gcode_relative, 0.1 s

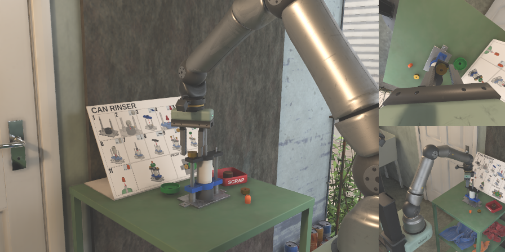R 571 -26 155, 0 0 -100, 84 54 0, 36. Camera -201 701 450, 72 -67 -20, -68 -73 1

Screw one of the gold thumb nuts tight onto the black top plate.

G91 G1 X-0.1 Y-0.4 Z-0.2 A0.2 B0.4 C12.0 S36.3
